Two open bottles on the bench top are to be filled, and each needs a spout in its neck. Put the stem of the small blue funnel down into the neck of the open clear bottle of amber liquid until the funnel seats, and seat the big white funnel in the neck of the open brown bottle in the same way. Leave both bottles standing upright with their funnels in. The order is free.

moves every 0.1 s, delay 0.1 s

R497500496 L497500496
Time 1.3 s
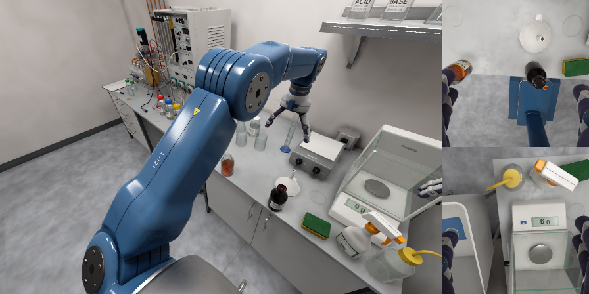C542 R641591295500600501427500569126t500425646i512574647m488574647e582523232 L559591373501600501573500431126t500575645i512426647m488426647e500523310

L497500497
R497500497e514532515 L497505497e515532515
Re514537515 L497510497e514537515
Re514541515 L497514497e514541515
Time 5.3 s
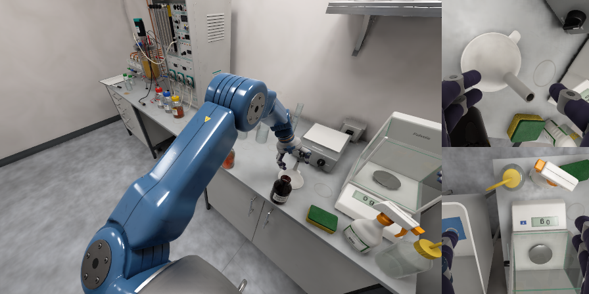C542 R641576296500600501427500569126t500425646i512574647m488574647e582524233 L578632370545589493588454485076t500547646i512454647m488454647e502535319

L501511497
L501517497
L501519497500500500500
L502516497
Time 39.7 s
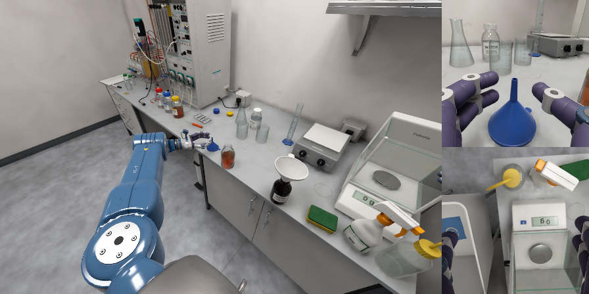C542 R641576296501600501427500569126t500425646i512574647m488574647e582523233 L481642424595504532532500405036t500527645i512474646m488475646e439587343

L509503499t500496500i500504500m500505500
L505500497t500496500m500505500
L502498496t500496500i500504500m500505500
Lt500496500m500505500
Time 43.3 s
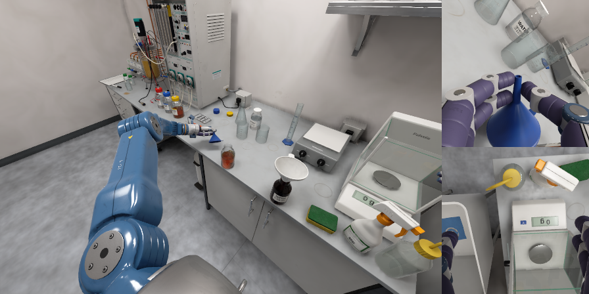C542 R641576295501600501427500569126t500425646i512574647m488574647e582523233 L486636434586537536551427454006t500514646i512492647m488490646e436570343

L498502498472487503500
L498503496473486503500
L498502496474485504500
L497502495475485504500
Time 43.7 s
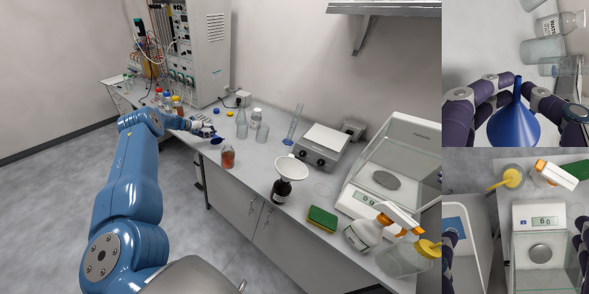C542 R641576295501600501427500569126t500425646i512574647m488574647e582523233 L486639435577555532559419497006t500514646i512492647m488490646e438566343

L497502493475484504500
L498502492476483505500
L498502491476482505500
L497502490477482505500
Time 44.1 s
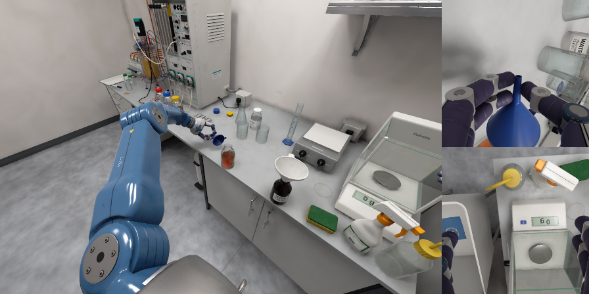C542 R641576295501600501427500569126t500425646i512574647m488574647e582523233 L486642434566570526559430539006t500514646i512492647m488490646e441563343

L497502489478481506500
L497502489480481506500
L497502488481482506500
L496502487482482506500
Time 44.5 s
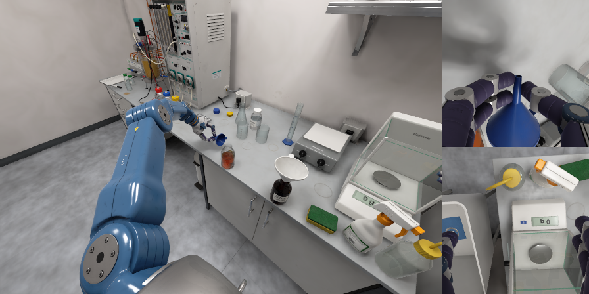C542 R641576296501600501427500569126t500425646i512574647m488574647e582523233 L486644431554582518548452573006t500514646i512492647m488490646e445561344

L496503487484483506500
L497503488487484506500
L496504488488486506500
L496504488490487505500
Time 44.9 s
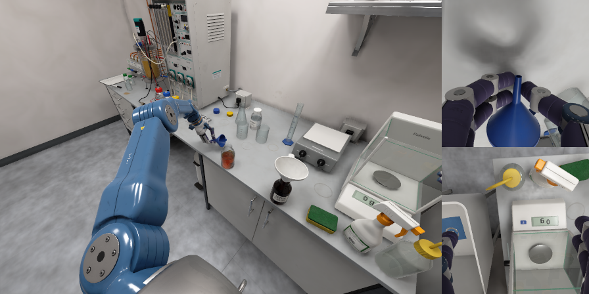C542 R641576296501600501427500569126t500425646i512574647m488574647e582523233 L486647427544589510532474591006t500514646i512492647m488490646e449561345

L497505489492489504500
L496507490494492504500
L496510491496494503500
L497509493
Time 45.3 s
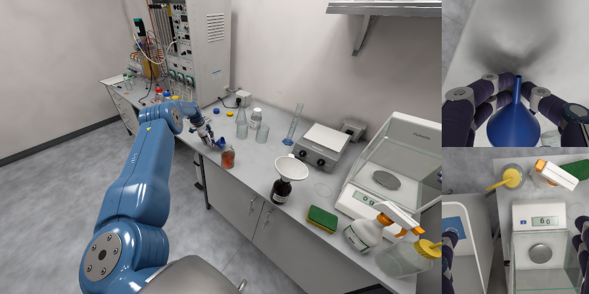C542 R641576296501600501427500569126t500425646i512574647m488574647e582523233 L485651425537593505520487597006t500514646i512492647m488490646e453563345

L497506495500499500500
L496502495
hold
hold
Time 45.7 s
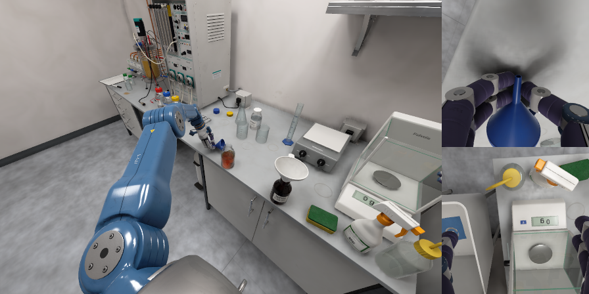C542 R641576295501600501427500569126t500425646i512574647m488574647e582523233 L485654424537593504518488598006t500514646i512492647m488490646e454565346

hold
Lt500496498i500504498m500503499
L497498495t500501500i500501500m500501500
Lt500502500i500498500m500498500
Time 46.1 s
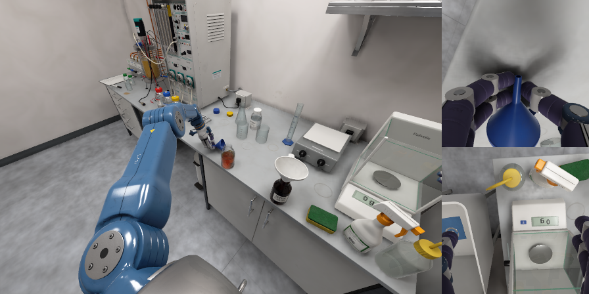C542 R641576295501600501427500569126t500425646i512574647m488574647e582523233 L485654425537593505518488598007t500514646i512492647m488490646e454565346

Lt500503500i500496500m500496500
Lm500497500
hold
Lt500499500
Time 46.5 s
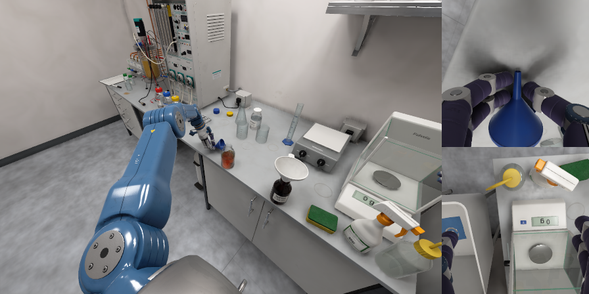C542 R641576295501600501427500569126t500425646i512574647m488574647e582523233 L485654425537593505518488598013t500517646i512489647m488487646e454566346

L495493494t500507500i500486500m500490500
L491482494500499500500t500509500i500482500m500488500
L488470493501501501500i500487500
L488462490502507506500i500495500
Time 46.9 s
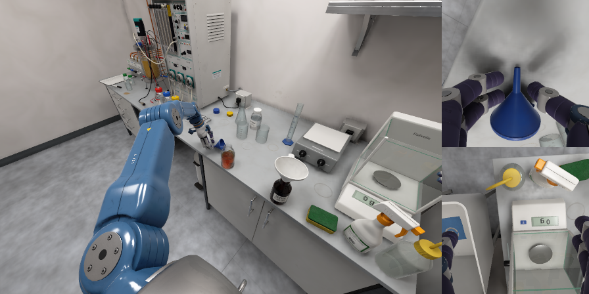C542 R641576295501600501427500569126t500425646i512574647m488574647e582523232 L484650424537593505519488597029t500524646i512476647m488479646e453563345

L492461487503513511500
L501470485505520515500i500501500
L508478485506525518500
L511485486505527520500
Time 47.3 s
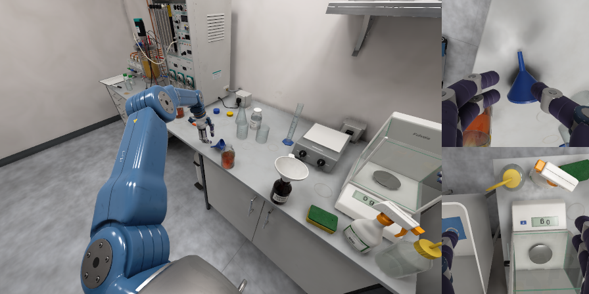C542 R641576295501600501427500569126t500425646i512574647m488574647e582523233 L484636421522598504544487589035t500526646i512474647m488475647e450551342

L512489487504526519500
L513490488504527519500
L512492489503526519500
L514494491503526520500
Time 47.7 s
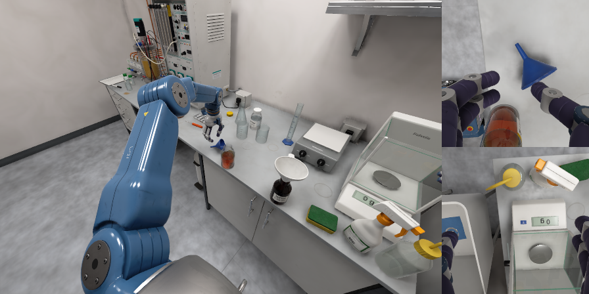C542 R641576296501600501427500569126t500425646i512574647m488574647e582523233 L490632417495600507578499562035t500526646i512475647m488475647e461544340

L515496492502526519500
L514496494502526519500
L513497495501525518500
L511498496501522516500
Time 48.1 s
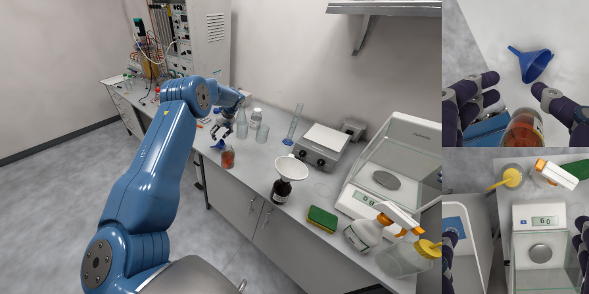C542 R641576296501600501427500569126t500425646i512574647m488574647e582523233 L497631416471594517593524527035t500526646i512475647m488475647e475542337

L509500497501519515500
L506504498500516514500
L502507500500512510500
L494512502500507505500
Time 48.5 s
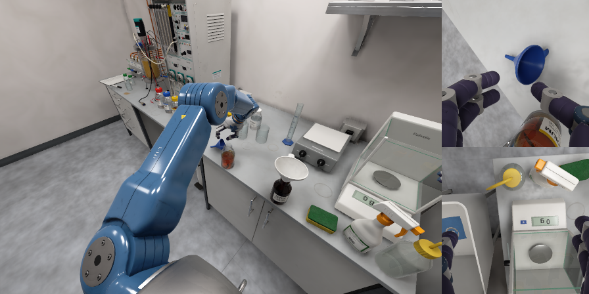C542 R641576296501600501427500569126t500425646i512574647m488574647e582523233 L502632416458587527590544501035t500526646i512475647m488475647e485544335

L490512502
L492506500
hold
hold
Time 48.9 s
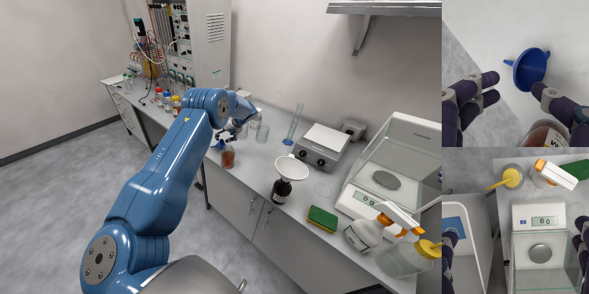C542 R641576295501600501427500569126t500425646i512574647m488574647e582523232 L500636417457586528589546497035t500526646i512475647m488475647e486547335

L493503501500497502500t500496500i500504500m500503500
L490509505500495503500t500494500i500505500m500505500
L488514505501496502500i500505500
L487515503t500494500i500505500m500505500
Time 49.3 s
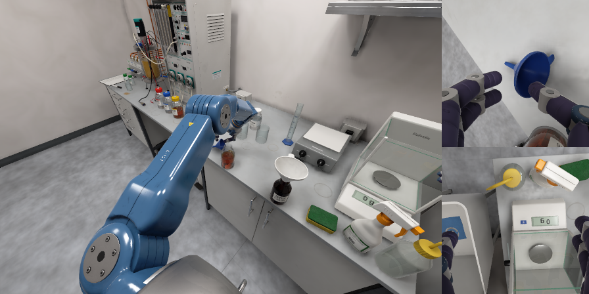C542 R641576296501600501427500569126t500425646i512574647m488574647e582523233 L499639420453585526588548501027t500522646i512478647m488478647e488552337

L487511500t500494500i500505500m500505500
L489508499t500494500i500505500m500505500
L492504498t500494500i500505500m500505500
Lt500494500i500505500m500505500
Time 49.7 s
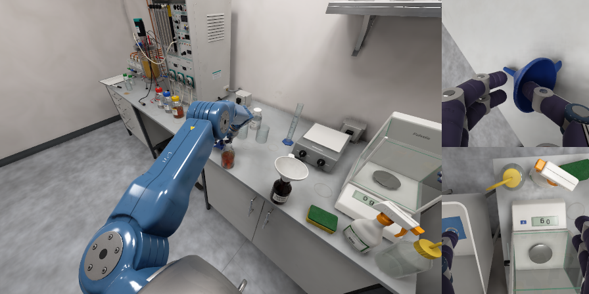C542 R641576296501600501427500569126t500425646i512574647m488574647e582523233 L495645422453584526588548502015t500516646i512483647m488483647e487557339

Lt500494500i500505500m500505500
Lt500494500i500505500m500505500
Lt500494500i500505500m500505500
Li500506500m500505500
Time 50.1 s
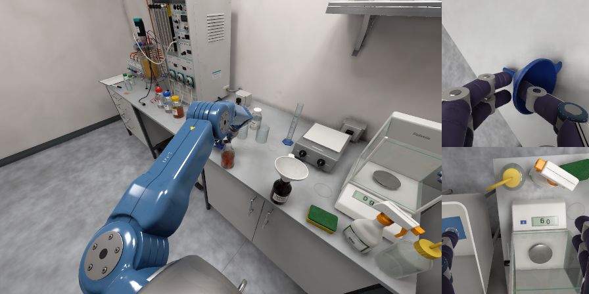C542 R641576296501600501427500569126t500425646i512574647m488574647e582523233 L495645422453584526588548502003t500509646i512489647m488489647e487558339

Li500506500m500505500
Lt500498499i500501499m500501499
Lt500493497i500504498m500504498
Lt500488494i500508496m500507496
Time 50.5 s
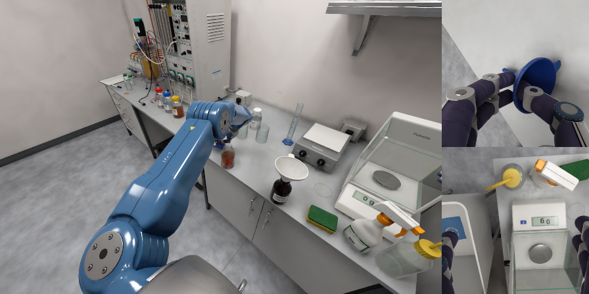C542 R641576296501600501427500569126t500425646i512574647m488574647e582523233 L495645422453584527588548502000t500506646i512492647m488492647e487558339

Lt500485492i500511495m500510495
Lt500487493
L495496495t500487493i500511495m500510496
L495489495
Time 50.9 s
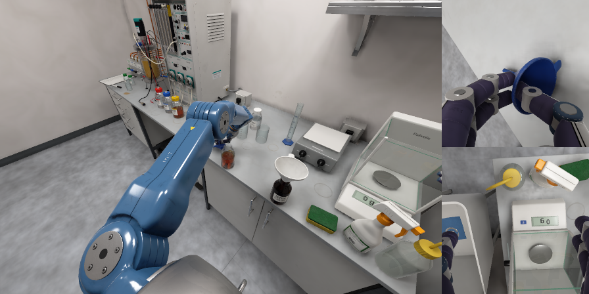C542 R641576295501600501427500569126t500425646i512574647m488574647e582523233 L495645422453584526588548502000t500504645i512492647m488492646e487558339

L496480496499500498500
L499472494497501492500
L502467492495501484500
L504464490494502477500
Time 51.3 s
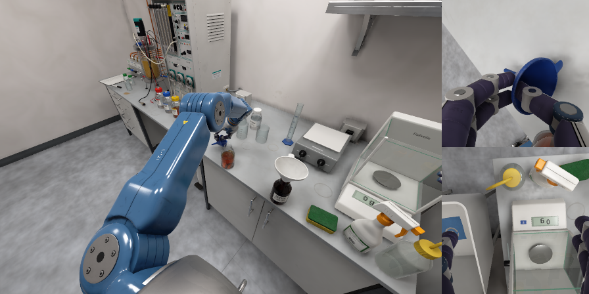C542 R641576295501600501427500569126t500425646i512574647m488574647e582523233 L497637421461589524592540499000t500504645i512492647m488493646e484551338

L506463488493503472500
L507462487493504470500
L507461485494504468500
L506460483494504467500
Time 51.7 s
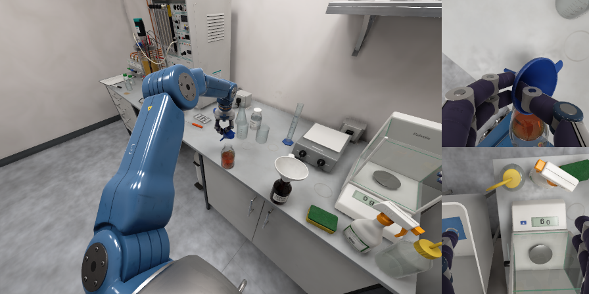C542 R641576295501600501427500569126t500425646i512574647m488574647e582523233 L502621417502599516600499491000t500504645i512492647m488493646e467537336

L503460481494504468500
L498464478493505471500
L494469474492506475500
L487478470491508481500
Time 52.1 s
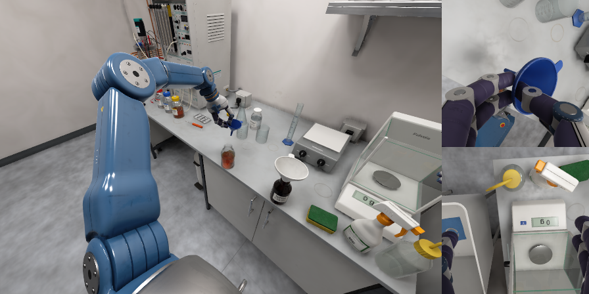C542 R641576295501600501427500569126t500425646i512574647m488574647e582523233 L506605409547588506588454486000t500504645i512492647m488493646e444532332

L479488468491509488500
L477497470492508495500
L478503474493506499500
L484509482495504501500
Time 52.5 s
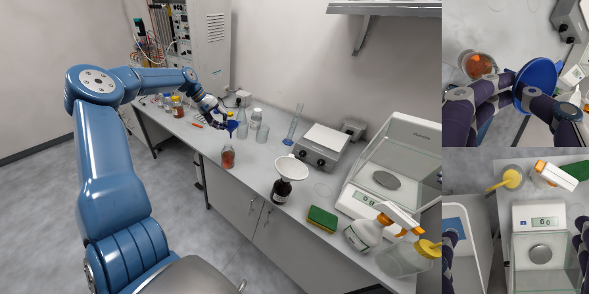C542 R641576295501600501427500569126t500425646i512574647m488574647e582523233 L500601397560579490577439481000t500504645i512492647m488493646e427537329

L490512490
L494509495
L495503496499500501500
hold
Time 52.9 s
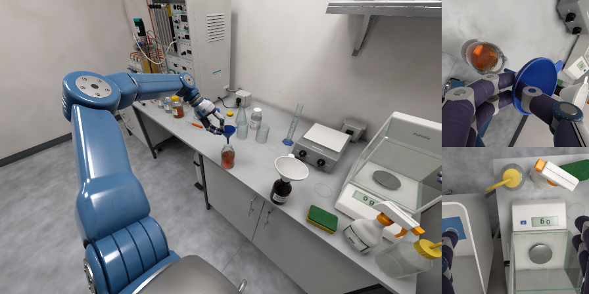C542 R641576295501600501427500569126t500425646i512574647m488574647e582523233 L498605394559579485577439481000t500504645i512492647m488493646e423540329

L495498495
hold
hold
hold
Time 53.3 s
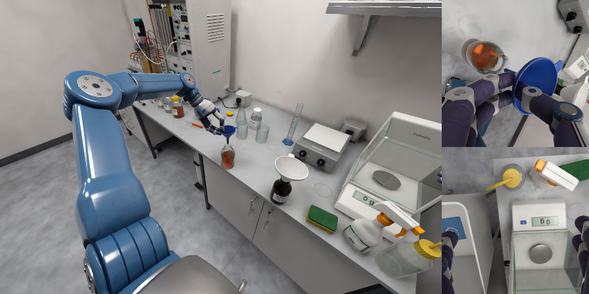C542 R641576295501600501427500569126t500425646i512574647m488574647e582523233 L498605394559579485577439481000t500504645i512492647m488493646e424540330

L495499495
hold
hold
hold
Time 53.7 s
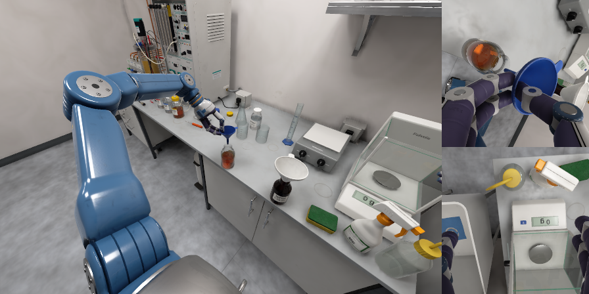C542 R641576295501600501427500569126t500425646i512574647m488574647e582523233 L498605394559579485577439481000t500504645i512492647m488493646e424540329

L498501496503499502500
L500505496505499504500
L499509495504500504500
L497514495
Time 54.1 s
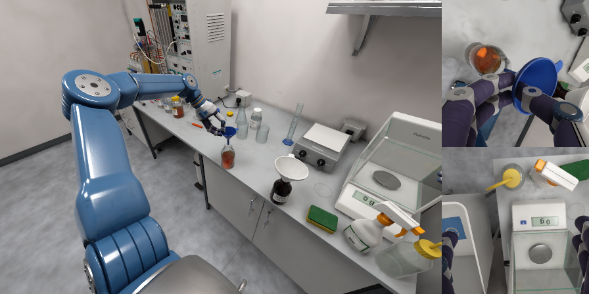C542 R641576295501600501427500569126t500425646i512574647m488574647e582523233 L499607394556582489579443479000t500504645i512492647m488493646e424539329

L495516495
L494516496
L494514496
L495510496
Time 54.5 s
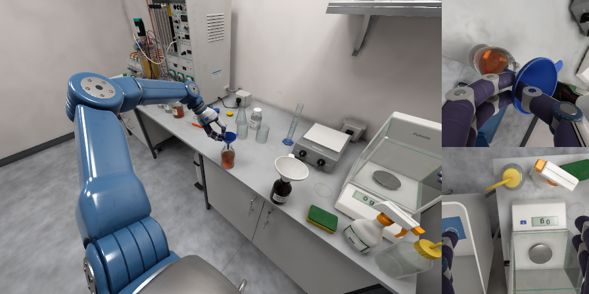C542 R641576295501600501427500569126t500425646i512574647m488574647e582523233 L499615394555583490580444478000t500504645i512492647m488493646e424541330

L495509495t500488494i500512495
L495507495
L495505495
L495502496
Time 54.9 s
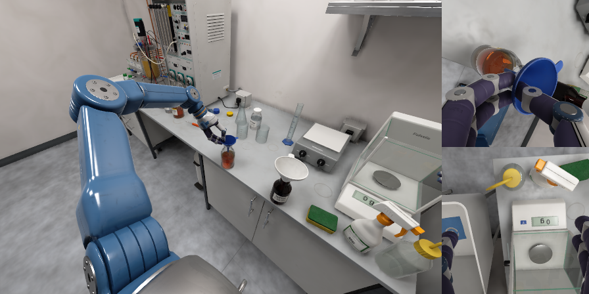C542 R641576296501600501427500569126t500425646i512574647m488574647e582523233 L499619394555583490580444478000t500504645i512492646m488493646e425542331

hold
L495498495
hold
hold
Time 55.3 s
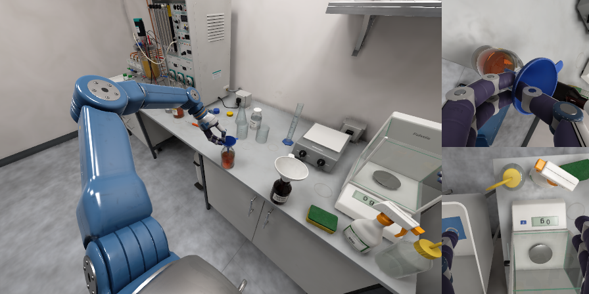C542 R641576295501600501427500569126t500425646i512574647m488574647e582523233 L499620394555583490580444478000t500504645i512492647m488493646e425543332

Lt500491496i500509496m500507497
L495499495t500497499i500503499m500503499
Lt500501500i500499500m500499500
Lt500503500i500497500m500497500
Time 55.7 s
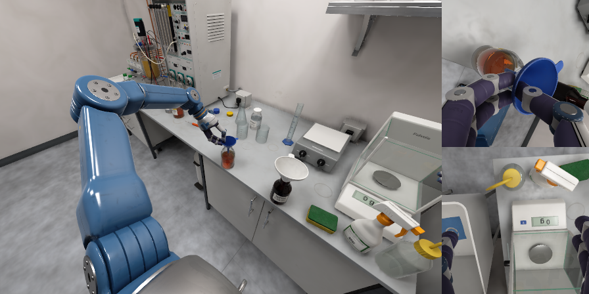C542 R641576295501600501427500569126t500425646i512574647m488574647e582523233 L499620394555583490580444478000t500505646i512492647m488492646e425543332

Lt500505500i500495500m500495500
Lt500520500i500483500m500482500
Lt500518500i500485500m500485500
Li500490500m500490500
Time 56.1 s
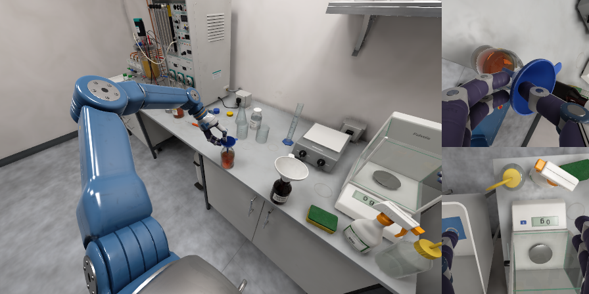C542 R641576295501600501427500569126t500425646i512574647m488574647e582523233 L499620394555583490580444478017t500517646i512482647m488482646e425543332

Lt500505500
L494496496t500505500i500495500m500496500
L489489496t500516500i500484500m500484500
L483481497t500527500i500473500m500473500
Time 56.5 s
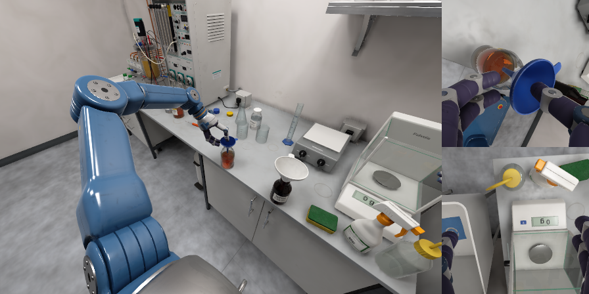C542 R641576295501600501427500569126t500425646i512574647m488574647e582523233 L499619394555583490580444478036t500527646i512474647m488474646e425543332

L476472499t500536500i500465500m500464500
L473467502499499499500t500534500i500464500m500464500
L478473516499497496500t500522500
L485484530498495494500i500486499m500486499
